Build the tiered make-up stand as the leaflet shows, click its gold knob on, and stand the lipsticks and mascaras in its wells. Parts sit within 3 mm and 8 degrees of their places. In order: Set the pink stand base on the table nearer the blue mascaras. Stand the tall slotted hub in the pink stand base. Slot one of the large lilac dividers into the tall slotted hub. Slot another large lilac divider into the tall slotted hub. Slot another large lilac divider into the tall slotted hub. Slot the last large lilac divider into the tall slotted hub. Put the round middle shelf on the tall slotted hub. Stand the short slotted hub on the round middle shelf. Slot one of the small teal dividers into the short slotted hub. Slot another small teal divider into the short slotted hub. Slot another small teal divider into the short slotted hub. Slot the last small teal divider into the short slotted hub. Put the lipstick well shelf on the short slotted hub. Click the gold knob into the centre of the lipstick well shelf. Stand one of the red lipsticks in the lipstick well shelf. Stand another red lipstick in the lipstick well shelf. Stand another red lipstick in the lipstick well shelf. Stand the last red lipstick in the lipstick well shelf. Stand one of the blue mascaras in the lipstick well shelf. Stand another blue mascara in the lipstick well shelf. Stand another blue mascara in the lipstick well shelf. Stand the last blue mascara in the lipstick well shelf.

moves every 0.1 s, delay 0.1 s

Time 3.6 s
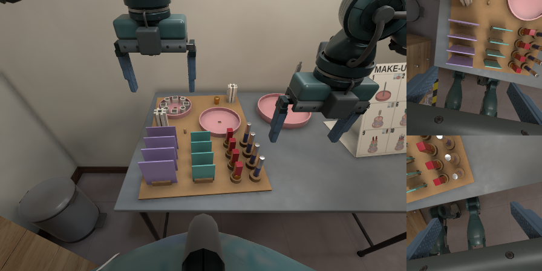C545 R551564313500600500600500500110e618522281 L480550334500600500600500500110e415507299

hold
B501499500
B502496500
B504491500
B506486500
B509482499
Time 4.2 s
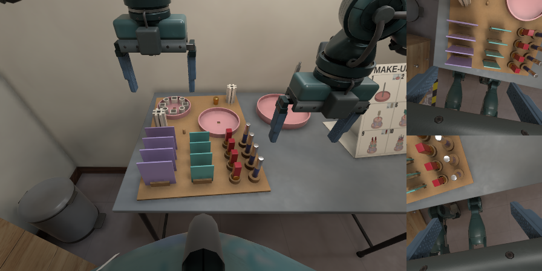C545 R551564313500600500600500500110e618522281 L480550334500600500600500500110e415507299

B511478499
B513475499
B514471500
B515468500
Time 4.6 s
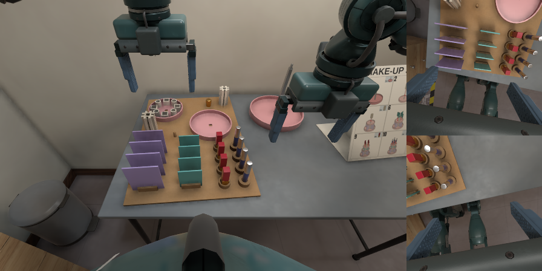C545 R551564313500600500600500500110e618522281 L480550334500600500600500500110e415507299

B516466499
B517464499
B518463499
B519462499
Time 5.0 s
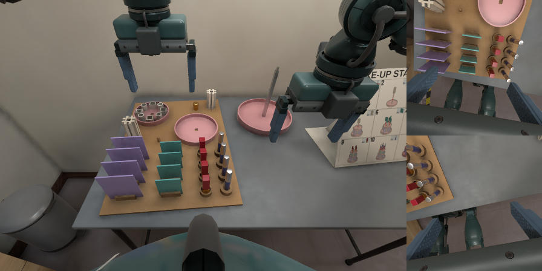C545 R551564313500600500600500500110e620522282 L480550334500600500600500500110e417507300

B519462499
B519461499
B518462499
B518463499
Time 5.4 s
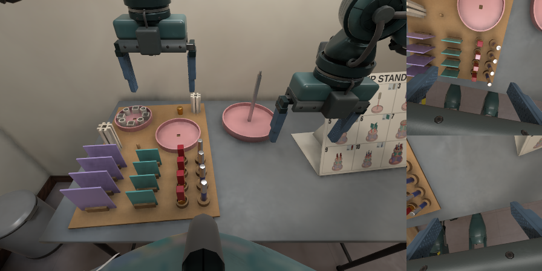C545 R551564313500600500600500500110e618522281 L480550334500600500600500500110e415507299

B517465499
B516467499
B514471500
B513474500
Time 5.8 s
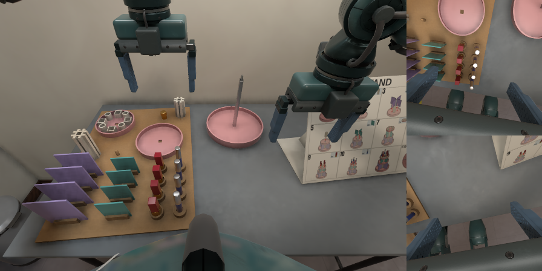C545 R551564313500600500600500500110e618522281 L480550334500600500600500500110e415507299

B511477500
B509480499
B507484499
B506489500
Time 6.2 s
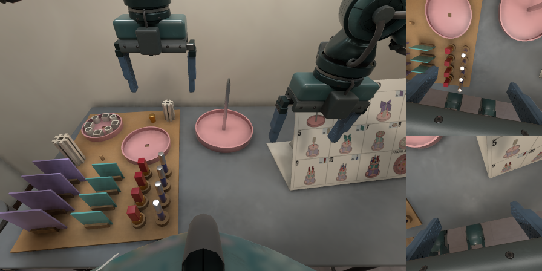C545 R551564313500600500600500500110e618522281 L480550334500600500600500500110e415507299

B503494500
hold
hold
hold
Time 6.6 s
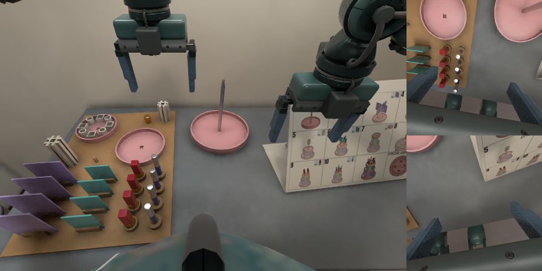C545 R551564313500600500600500500110e618522281 L480550334500600500600500500110e415507298

hold
hold
hold
R507497497500501500500 L502501502499494500500
R515493494500502500500 L505502505498489500495
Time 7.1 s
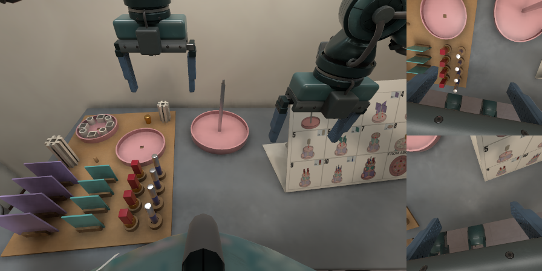C545 R551564313500600500600500500110e618522281 L480550334500600500600500500110e415507299

R526487489500503500500 L507502506497485500500
R534484486500504500500 L508502507496482499492
R539482483500505500500 L508502508496480499500
R540481483499505499500 L508503508497481499496
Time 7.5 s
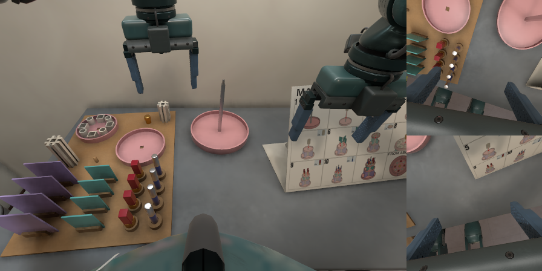C545 R561560309499600501600501496110e624523272 L482551337501600496598500521102e418507300

R540480483499505499500 L508503508497481499500
R539481484499505500500 L508503508497481498497
R534484486500504500500 L508502507497483498500
R529486488500503499500e508501474 L508502507497484498497
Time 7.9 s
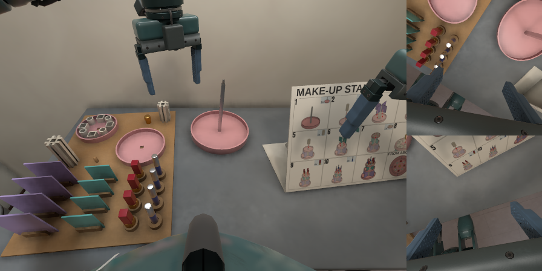C545 R578552301499600500599501488110e631526258 L486552340504600491588501548095e422508302

R522489491499502499500e504495480 L508502507498483498500
R516492493499502499500e503494483 L508502508498482497497
R510496496e502496489 L509502508497482497500
Re501497495 L508503509497481497496
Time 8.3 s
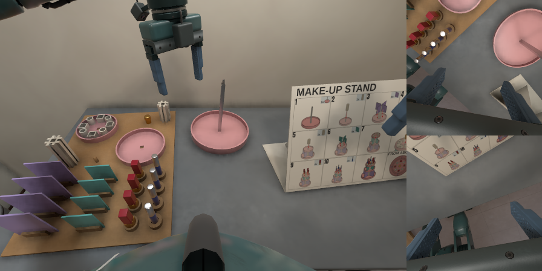C545 R588547297500600500599500485110e634526249 L489553343510599489573500568089e425509303

R501500500 L509503509498481497500
L509502509498481497497
L509502509498481497500
L509502509499481497497e502498499
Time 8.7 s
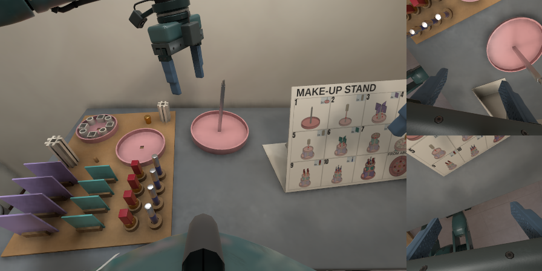C545 R589547297500600500599500484110e634525248 L493554347517598489551501586082e427510304

L509503509499481496500
L509502510499481496497
L508502510499481496500
L508502510500481496497
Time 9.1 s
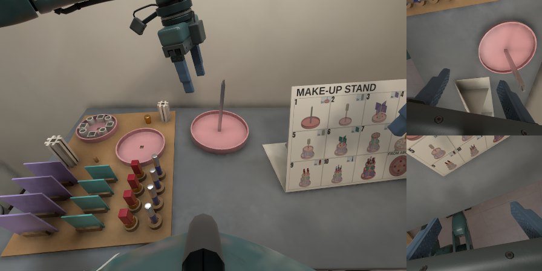C545 R589546297500600500599500484110e634525248 L497555351524597493525501597076e428510304

L508502510500481496500
L509502510500481496496
L509502510500481496500
L508502510501481497497
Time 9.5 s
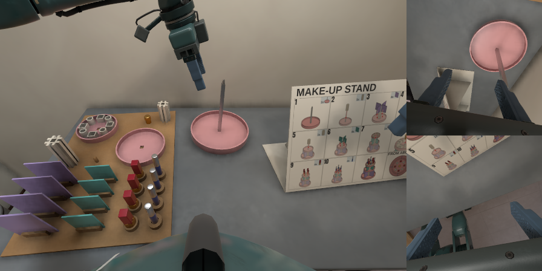C545 R589546297500600500599500484110e634525248 L500556355531595501497500600069e428510305

L508502510501482497500
L508502510501481496497
L508502511501481496500
L508502511502481496497e504493498
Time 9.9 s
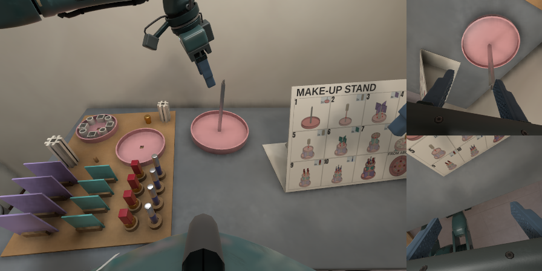C545 R589546297500600500599500484110e634525248 L504557360534593511469500595063e429509304

L508502510502481497500
L507502510502481497496
L507502511502481497500
L507503511502481497497
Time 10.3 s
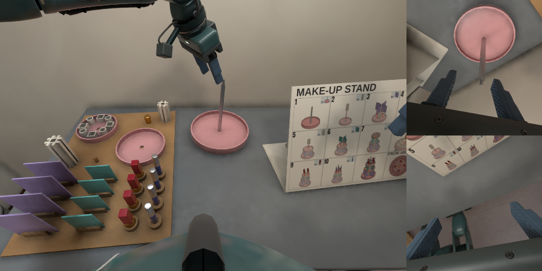C545 R589546297500600500599500484110e634525248 L507558364534591523443500582056e431506304

L507502511503481497500
L506502511503481497497
L507502510503481498500
L506502511503481498497
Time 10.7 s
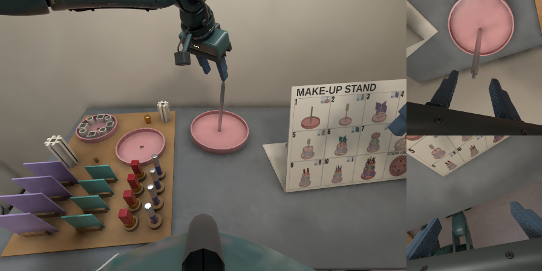C545 R589546297500600500599500484110e634525248 L510559369529589535423500563050e435503303

L506502510503481498500
L506502510503481498496
L506501511504481499500
L505502510504481499497
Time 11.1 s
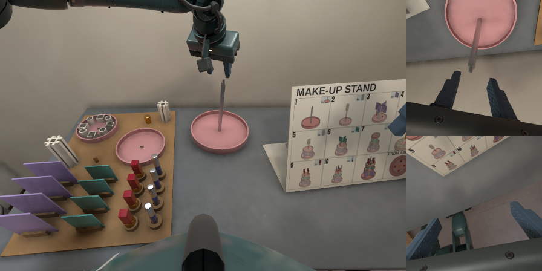C545 R589546297500600500599500484110e634525248 L512560373521587545409500542043e443501302

L505502510504481499500
L505502510504481499500e529499496
L505502508503483500500e526502497
L504501506502487500500e517507501
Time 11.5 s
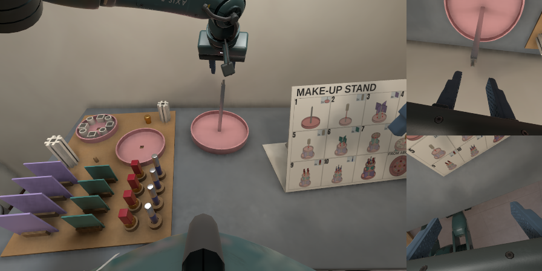C545 R589546297500600500599500484110e634525248 L515561378507583555401500512040e454500301

L501501504502492500500e508508503
L500501502e503503501
L500500500500499500500e501501500
hold
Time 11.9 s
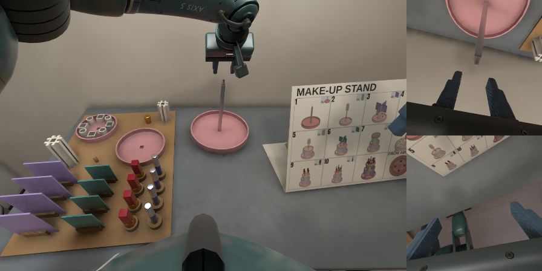C545 R589546297500600500599500484110e634525248 L516561380499582557400500499040e459502301

hold
hold
L501508501
L501516501e500510506
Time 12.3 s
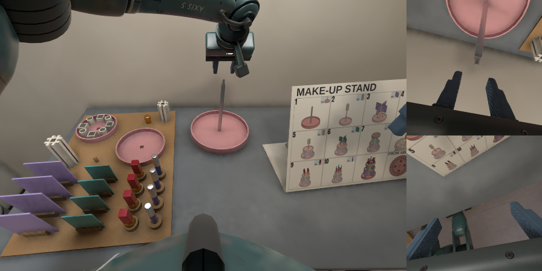C545 R589546297500600500599500484110e634525248 L516561380499582557400500498040e459502301

L501524501e498515508
L500527500e498515508
L500527500e501512506
L500524500e502510504
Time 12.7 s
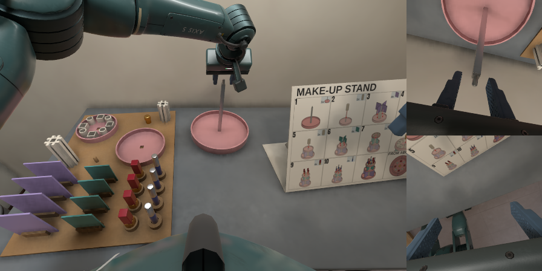C545 R589546297500600500599500484110e634525248 L516571380499582557400500498040e459507304

L501520500e501511504
L500514500e500509504
Le499505503
hold
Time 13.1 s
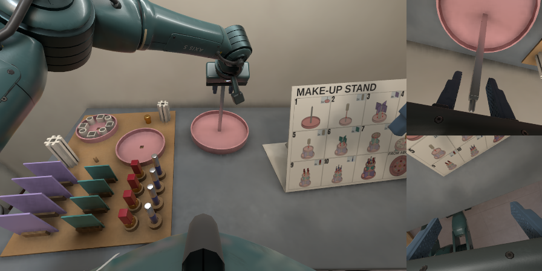C545 R589546297500600500599500484110e634525248 L516578380499582557400500498040e459512305

L500500500
L500501500500500501460
hold
L500500500
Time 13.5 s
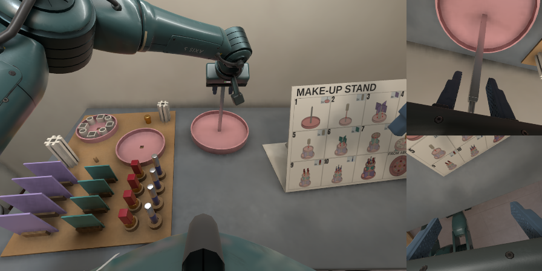C545 R589546297500600500599500484110e634525248 L516579380498582557400499498040e459512306

hold
hold
hold
hold
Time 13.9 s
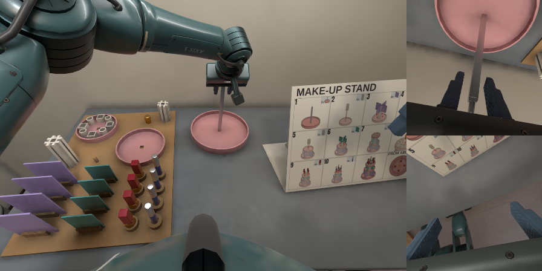C545 R589546297500600500599500484110e634525248 L516579380498582557400499498033e459512306

hold
hold
hold
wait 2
L500491499
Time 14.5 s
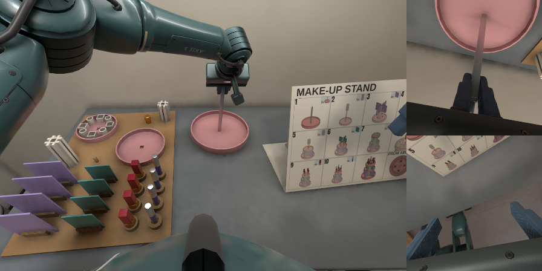C545 R589546297500600500599500484110e634525248 L516579380499582557400499498012e459512306

L500483497500501500500
L499476488500503500500
L497474477501505499500
L496480464501508500500
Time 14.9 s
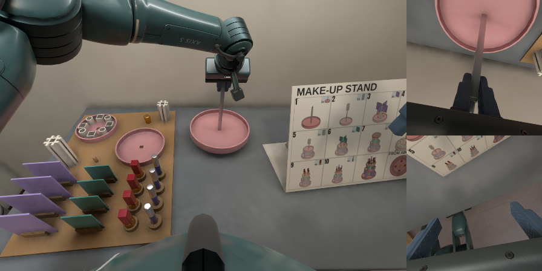C545 R589546297500600499599500484110e634525247 L516574376500583556400499501012e457509304

L495489457500510500500
L495496455500510500500
L495499455501510500500e481480489
L495498456500510500500e483482489
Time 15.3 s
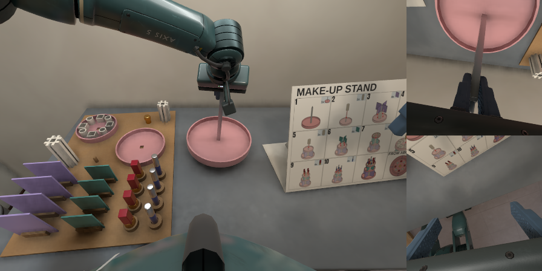C545 R589546297500600500599500484110e634525247 L514572359509582556401500516012e446499301

L495498456500510500500e484483489
L495498456500510500500e485486489
L495499458500509500500e487488490
L496503467500507500500e492493493
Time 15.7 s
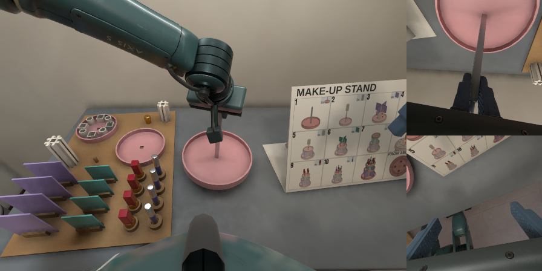C545 R589547297500600500599500484110e634525247 L512574343516582555404500529012e439492296

L497507478500505500500e498498497
L498507490e500503501
L499505496500501501500e503503502
L500503498e503503502
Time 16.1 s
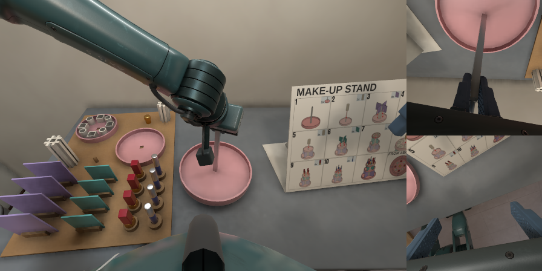C545 R589546297500600500599500484110e634525247 L511578333520582553407500536012e437491295

L500502499e503502501
Le502500500
hold
hold
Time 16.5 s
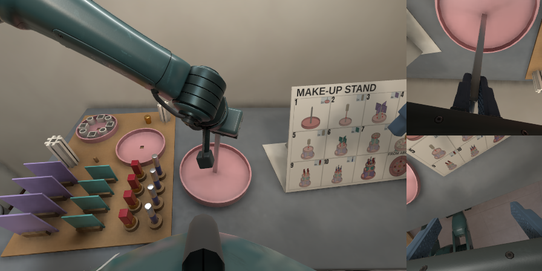C545 R589546297500600500599500484110e634525248 L511579333521582553407500536012e438492296

hold
hold
L500502500500500500526
hold
hold
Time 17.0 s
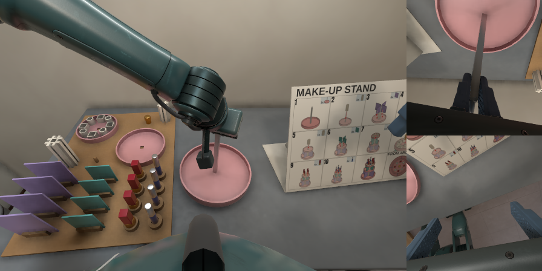C545 R589547297500600500599500484110e634525248 L511579333521582554407500537017e438492296

hold
hold
hold
L500496500
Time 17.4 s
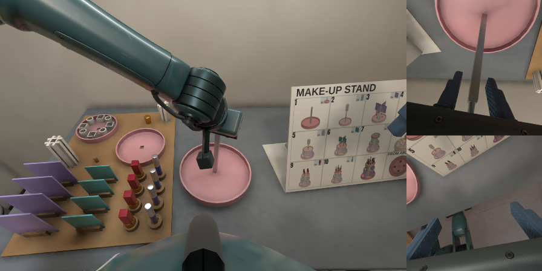C545 R589547297500600500599500484110e634525248 L511580333521582554407500536038e438492296

L500486500
L500472500e493487488
L500462500e490483484
L495463500e486486485
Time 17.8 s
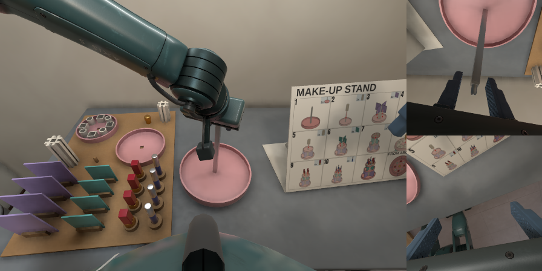C545 R589547297500600500599500484110e634525248 L511574333521582553407500536038e436489294

L486471501499498500500e480490487
L472485502499497500503e474495489
L458499504500495500500e466500489
L449509504500494501500e461505489
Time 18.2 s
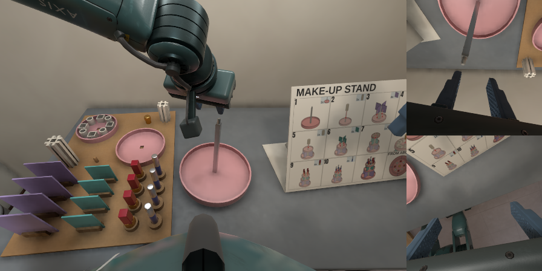C545 R589547297500600500599500484110e634525248 L502561334519582553406500534041e428485288

L445513504499494501500e459508488
L446512504499494500504e458512487
L446512505500494500500e453522488
L446512505500494501500e450532489
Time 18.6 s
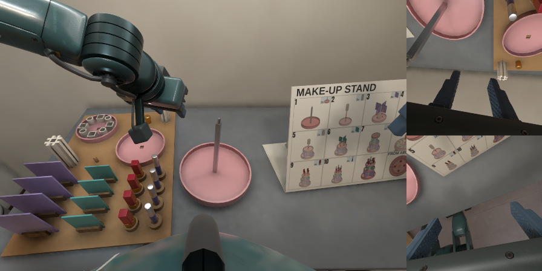C545 R589546297500600500599500484110e634525248 L480566336514583554403500525045e410488283

L446512504500494501500e448541487
L447511504500494500504e452542481
L445512504499493500500e456543476
L446512505499493500500e463538472
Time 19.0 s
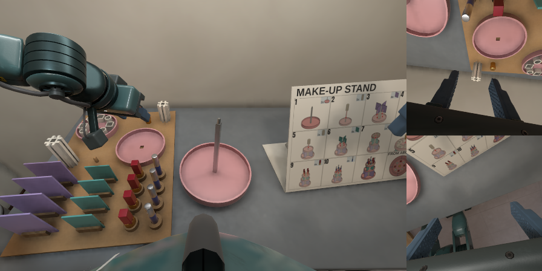C545 R589546297500600500599500484110e634525248 L457571337509583555401500517049e388504276

L445512505500494501500e468538469
L445512504500494501503
L446511504500493500500
L446511504499493500500
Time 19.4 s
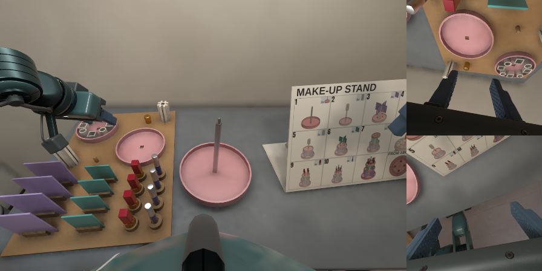C545 R589546297500600500599500484110e634525248 L433576339504583555400500508052e374520263

L447512504499494501500
L446512504500494501504
L446512504500494500500
L448511504500494500500
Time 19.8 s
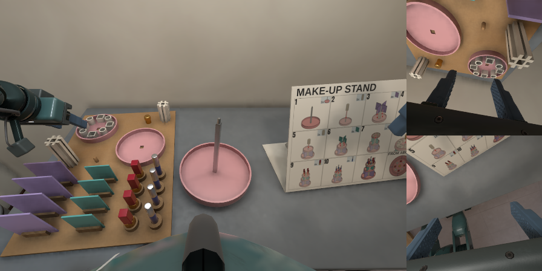C545 R589546297500600500599500484110e634525248 L410582340499584555400500499056e368530250

L453511503500494500500
L465512502
L481513502500498501500
L493511501500499501503
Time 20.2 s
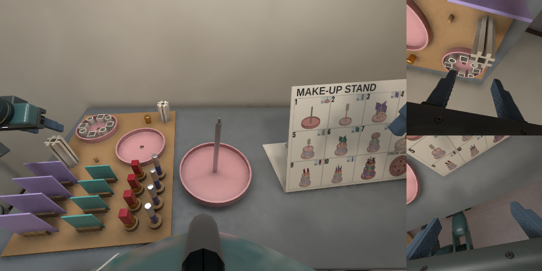C545 R589546297500600500599500484110e634525248 L393587342496584554400500492056e367536243

R500500500 L498506500500499500500
hold
L500500500
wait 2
L501508500
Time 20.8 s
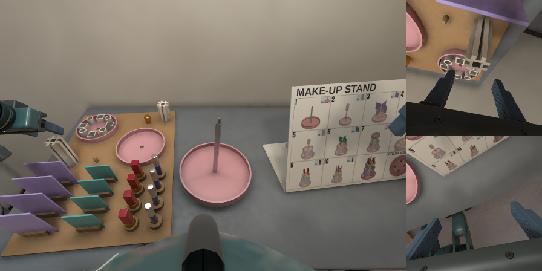C545 R589546297500600500599500484110e634525248 L392589342495584554400500491059e367537242

L501517499499500500500
L501523499
L501524500
L500520500
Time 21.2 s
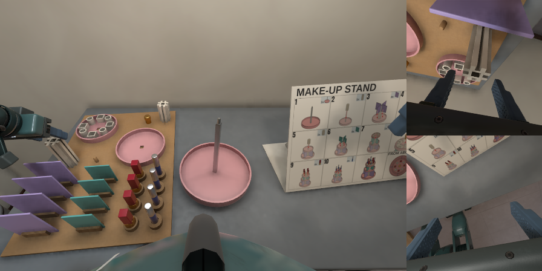C545 R589546297500600500599500484110e634525248 L392595341495585553400499491059e367537244

L500514500
L500507500
hold
L500500500
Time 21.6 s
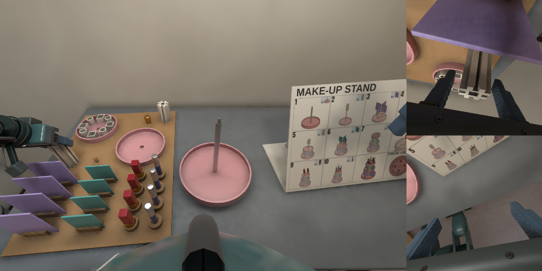C545 R589546297500600500599500484110e634525248 L392601341495584553400500491059e367537245

L500500499500500500460
L500500500500500500460
L500500500500500500460
L500500500500500500460
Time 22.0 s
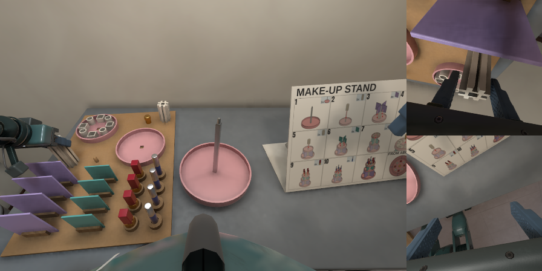C545 R589546297500600500599500484110e634525248 L392601341495584553400500491043e367537245

L500500500500500500460
hold
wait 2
L500490500
L501479500
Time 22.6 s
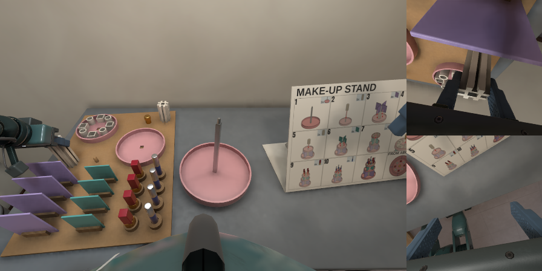C545 R589546297500600500599500484110e634525248 L392601341495585553400500491040e367537245

L506469499500501500500
L513465499500502500500
L527467498500503500500
L542473497500505500500
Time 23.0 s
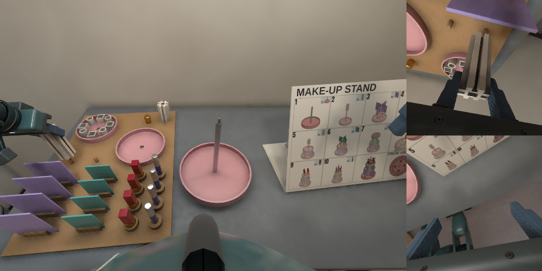C545 R589546297500600500599500484110e634525248 L396588341496584553400500493040e367536243

L549478497500505500500
L550479497500506500500
L551479496500506500500
L552478496500506500500
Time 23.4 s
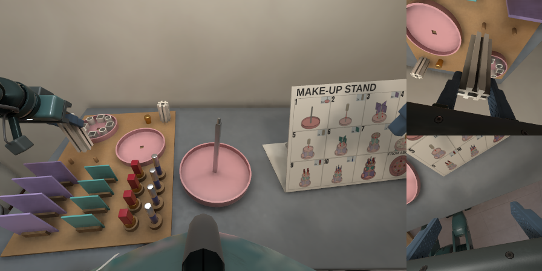C545 R589546297500600500599500484110e634525248 L417578340500584554400499501040e368532251

L551479496500506500500
L551479496500506500500e516477531
L550479496500505499500e518476530
L551478496500505499500e522474531
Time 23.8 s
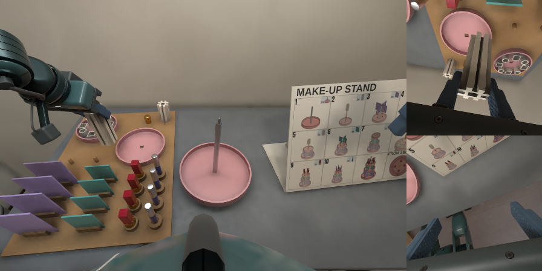C545 R589546297500600500599499484110e634525248 L438569338504584554400499509040e374523264

L551479496500506500500e524475530
L551479496500506500500e528475529
L550479496500506500500e531476527
L551478496500506500500e533476526
